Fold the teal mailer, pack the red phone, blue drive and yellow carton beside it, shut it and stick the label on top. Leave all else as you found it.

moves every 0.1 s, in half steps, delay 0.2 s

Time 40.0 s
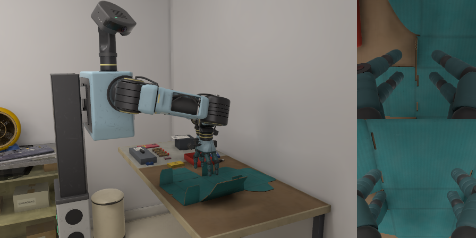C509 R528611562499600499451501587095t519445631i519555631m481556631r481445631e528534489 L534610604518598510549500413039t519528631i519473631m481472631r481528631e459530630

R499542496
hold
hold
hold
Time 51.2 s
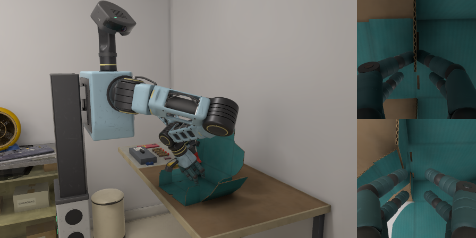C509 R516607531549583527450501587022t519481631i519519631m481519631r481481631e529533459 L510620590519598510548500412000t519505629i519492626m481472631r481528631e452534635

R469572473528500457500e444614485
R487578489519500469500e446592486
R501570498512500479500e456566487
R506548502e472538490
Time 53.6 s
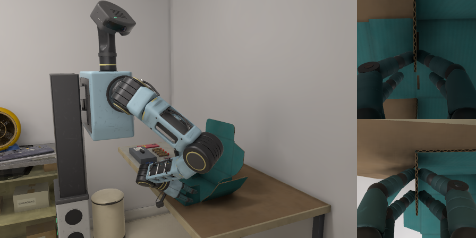C509 R511622524574553542451500587000t519493631i519509631m481509632r481493632e517557453 L510620590519598510548500413000t519505629i519492626m481472631r481528631e452534635

hold
Rm500487494
Ri500485493
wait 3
R499498502499500504500
R503494503494500511500e498492480
R509490505487500521500
R512486508481500530500 L498502499
R516482510479500537500
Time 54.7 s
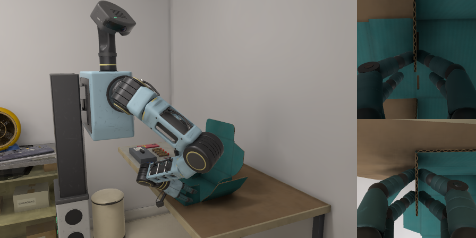C509 R511622524573555541451500587000t519494631i519508631m481508631r481494631e517557452 L510620590519598510548500413000t519505629i519492626m481472631r481528631e452534635

R519482513477500543500
R521482513474500544500
R520484515474500546500
R522484516474500546500
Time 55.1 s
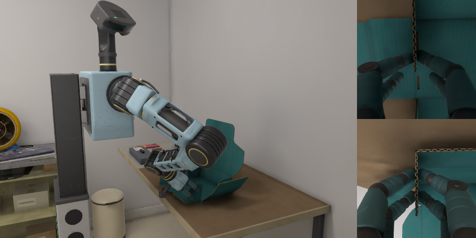C509 R514620525561572534451500587000t519494631i519508631m481508631r481494630e519551448 L510621590519598510548500413000t519504629i519492626m481472631r481528631e452534635

R522488516474500546500
R524490517474500546500
R524492517474500546500
R526496517474500546500
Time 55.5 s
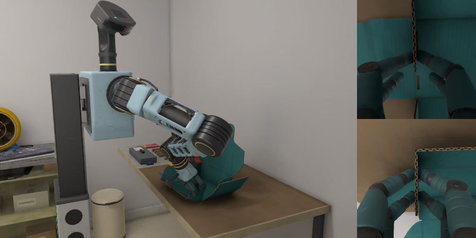C509 R517618527541589522451501587000t519494631i519508631m481508630r481494630e523544449 L510621590519598510549500413000t519504629i519492626m481472631r481528631e452534635

R526498517473500548500
R526500517473500548500
R524504517473500548500
R524508517472500545500
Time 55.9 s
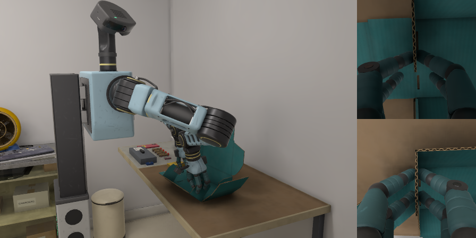C509 R521617529517598509451500587000t519494631i519508631m481508630r481494630e526539453 L510621590519598510549500413000t519504629i519492626m481472631r481528631e452534635

R525510515472502545500
R523512514472502543500
R521516513474500544500
R517516512479500535500
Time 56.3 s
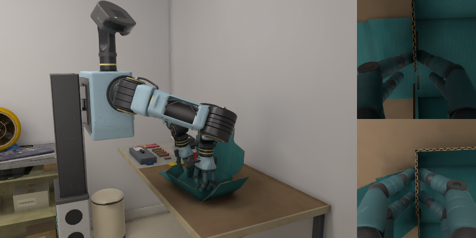C509 R525618532491599495451500587000t519494631i519508631m481508630r481494630e528539462 L510621590519598510549500413000t519504629i519492626m481472631r481528631e452534635

R514516509486500523500
R511518506
R509520505497500503500
R506524502
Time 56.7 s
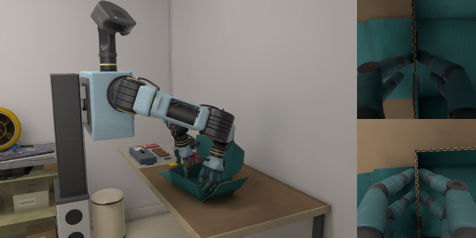C509 R528619534471594484451500587000t519494631i519508631m481508630r481494630e528542472 L510621590519598510548500413000t519504629i519492626m481472631r481528631e452534635

R504528501
R501530498
R499532497
R497530497
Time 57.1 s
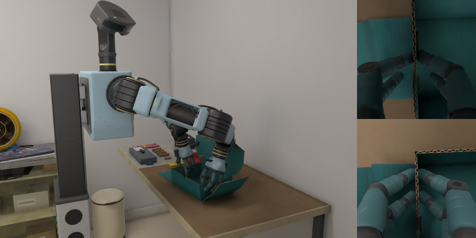C509 R529620535468593482451500587000t519494631i519507630m481508631r481494630e528543475 L510621590519598510549500413000t519504629i519492626m481472631r481528631e452534635

hold
hold
hold
Lt499494497i500510499m500507500r500493500
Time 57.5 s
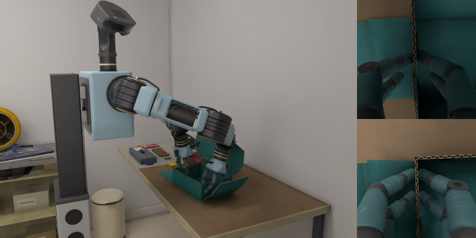C509 R530623535468593482451499587000t519494631i519507630m481508631r481494630e527544476 L510621590519598510548500413000t519504629i519492626m481472631r481528631e452534635

Lt499489493i500516490m500513499r500487499
Lm500519494r500482495
Li500516490m500518494r500482495
Li500515491m500517493r500483494
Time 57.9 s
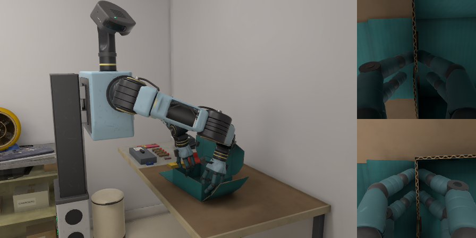C509 R530623535468593483451499587000t519494631i519507630m481508631r481494630e527544476 L510621591519598510549500413000t518506630i519493626m481480631r481520631e452534635

Lt500488494m500514494r500486495
Lm500515493r500487495
Lt500489494m500516491r500486493
hold
hold
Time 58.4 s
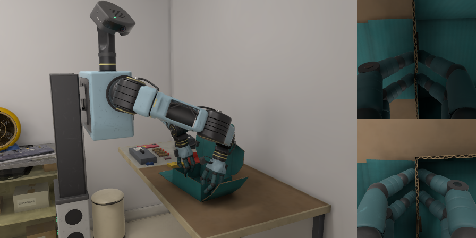C509 R529623535468593483451500587000t519494631i519507630m481508631r481494630e527544476 L510621591519598510549500413000t518506629i519493625m481492627r481506627e452534635

R499486496503500491500t500505498i500493497m500493497r500507497e507484486 L501500498499500502500
R501450496508498484500t499500500i500499500m500501500r500501500e515464469 L499500497498500506500i500515491
R504404499515496475500t500498500i500502500m500502500r500498500 L498502499496500507500
R511372498519494470500t500496500i500503500m500504500r500496500 L496502499495500509500
R531378472519494470500t500488499i500509499m500510499r500489499 L494504498495500509500t499489494
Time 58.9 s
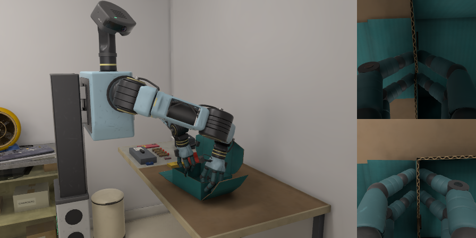C509 R530619535473595485450500587000t518493631i519509631m481510631r481493631e528542474 L510621590518598509549500413000t519506629i519493625m481492627r481506627e452534635

R557402444515496474500t500477500i500523499m500522500r500475499 L495504496495500509500
R582438416511498480500t500468500i500532500m500531500r500467500 L496504499495500509500
R596462398510500484500t500464500i500538500m500538500r500462500 L496504499496500507500
R603476389507500486500t500468500i500533500m500533500r500466500e477474407 L496504499496500507500
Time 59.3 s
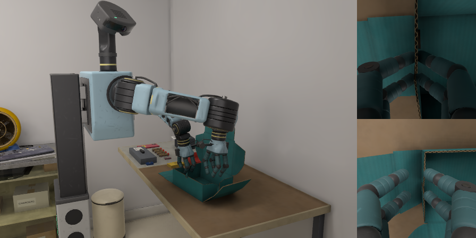C509 R536600531490599494448500585029t518477631i519522631m481523631r481478631e530532462 L509621590513599506549499413000t518506629i519493624m481492627r481506627e452534635

R603482385506500487500e472478414 L496504499496500507500
R600492382506500489500e471480425 L496502499496500507500
R593508384 L496502501497500508500
R574544401502500494500 L496502501498500506500
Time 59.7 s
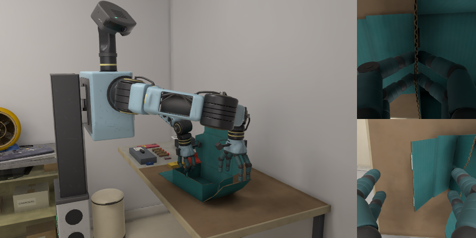C509 R553596513497600499447499585100t518441631i519558632m481558632r481442632e526527445 L509621590510599504549499413000t518506629i519493624m481492627r481506627e453534635

R550576428503500499500
R519586470
R493574508504500501500 L497504501
R477546530508500503500
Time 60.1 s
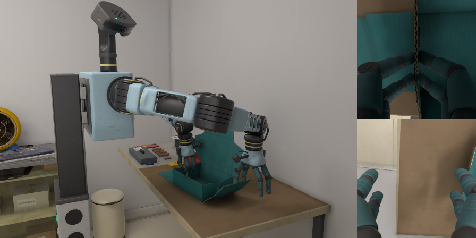C509 R565603497499600501447498585104t518440631i519560631m481560631r481439631e522527437 L509621590507600503549499413000t518506629i519493624m481492627r481506627e453534635

R473520537511500506500
R472494539514500509500
R473478542520500511500
R470472545525500515500
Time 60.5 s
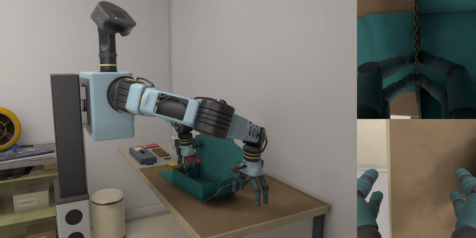C509 R562611501497600505447494585104t518440631i519560631m481560631r481439631e522531438 L509621590507600503549499413000t518506629i519493624m481492627r481506627e453534635

R467472548528500518500
R465478552531500521500
R464482555533500522500
R461488559535500522500
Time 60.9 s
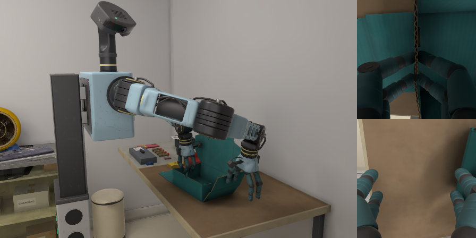C509 R557607509489598519449478583104t518440631i519560631m481560631r481439631e522531438 L509621590507600503549499413000t518506629i519493624m481492627r481506627e453534635

R458494560535500522500e501514509
R458500562535500522500
R460504560535500521500
R470504545526500515500i500501499
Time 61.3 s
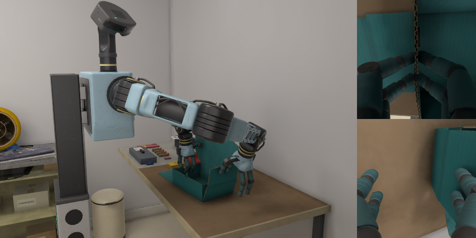C509 R551605519477590537453457577104t518440631i519560632m481560631r481439631e521533438 L509621590507600503549499413000t518506629i519493624m481492627r481506627e453534635

hold
hold
hold
hold
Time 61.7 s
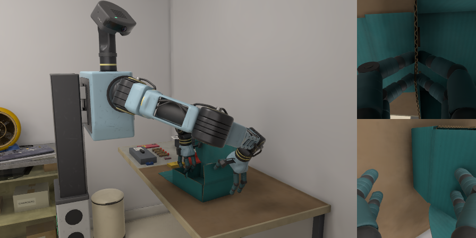C509 R547605526470582549457443570104t518440631i519560631m481560631r481439631e521536439 L509621590507600503549499413000t518506629i519493624m481492627r481506627e453534634

hold
hold
hold
R497500503
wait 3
R478496535t500505500i500494501m500496500r500505500 L497504501497500501500
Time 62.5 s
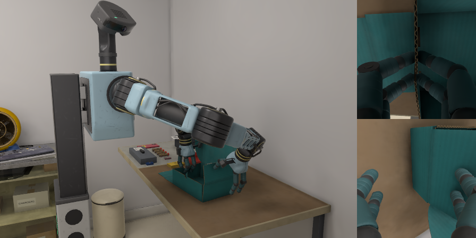C509 R547606526470582549457442569104t518440631i519560631m481560631r481439631e521536440 L509621590507600503549499413000t518506629i519493624m481492627r481506627e453534634

R460496569500498500500 L496504501497500503500
R446512589i500494500m500496500 L496504501496500505500
R445534587t500504500i500496500m500496500r500504500e518522559
R451556570498498499500t500504500i500496500m500497500r500505500
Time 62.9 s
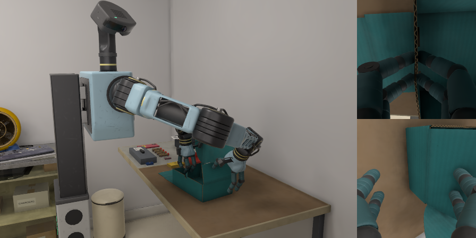C509 R544605530470582549457442569097t518444631i519557631m481557632r481442631e522537442 L509621590507600503549499413000t518506629i519493624m481492627r481506627e453534635

R461566552497500497500t500504500i500496500m500497500 L496504501499500504500
R474558533490500492500t500504500i500496500m500497500r500505500
R485542518481500487500t500504500i500496500m500497500r500505500
R495530509476500483500t500504500i500495500m500497500r500505500
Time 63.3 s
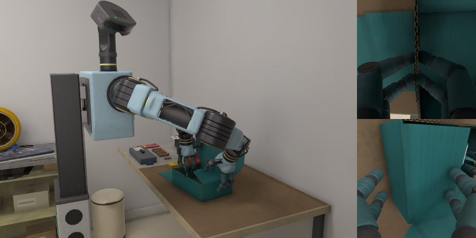C509 R537613543469582548456443569088t518448631i519552631m481552632r481447631e525541450 L509621590506600502549499413000t518506629i519493624m481492627r481506627e453534634

R497526503475500481500t500504500i500501500m500502500r500505500
R500524500476500483500t500505500r500505500
R501522498480500485500t500505500r500505500
R501518498483500488500t500505500r500505500
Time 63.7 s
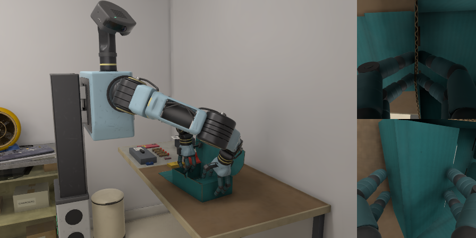C509 R535619545475589538452454575080t518453631i519548631m481550632r481452631e526542456 L509621590505600502549499413000t518506629i519493624m481492627r481506627e453534634

R501514498485500489500t500505500r500505500
R501512496486500491500t500505500m500501500r500505500
R501510496486500491500t500505500r500505500
R501510496488500492500t500505500r500505500
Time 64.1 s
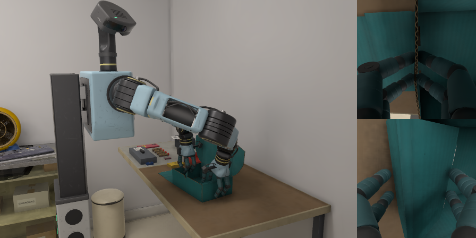C509 R536623544482594529449466579077t518459631i519551631m481553632r481458631e527541460 L509621590505600502549499413000t518506629i519493624m481492627r481506627e453534634

R501510496488500492500t500505500m500501500r500505500
R499510496488500492500t500505500r500505500
R501508496488500492500t500505500r500505500
R501508498488500492500t500505500m500501499r500505500
